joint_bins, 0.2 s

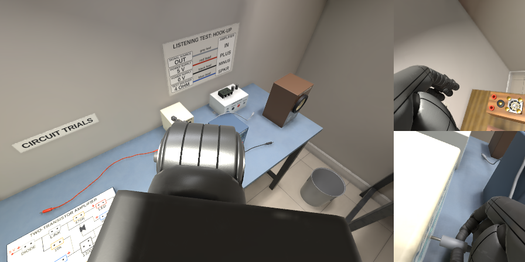R joints -1 25 55 50 -27 -57 112, 159 -712 836, 20 -28 -94, -86 -52 -3, 1, tips 13 28 90, 16 46 91, 5 38 52, -9 36 47, -18 35 42. L joints 20 131 2 101 128 -68 10, 400 403 1504, 0 0 -100, -100 0 0, 81, tips 13 10 103, 18 -89 104, 3 -90 105, -11 -90 102, -24 -88 86. Torso joints 928. Base. Head -83 48. Camera 60 -78 1596, 8 -66 -75, -99 -12 0

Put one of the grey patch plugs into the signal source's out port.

128 128 128 128 128 128 128 0 129 133 125 129 125 125 128 128 128 128 128 128 128 128 128 128 128 128 128 128 128 128 255 128 128 128 128 128 128 128 128 128 128 128 128 128 128 128 128 128 128 128 128 128
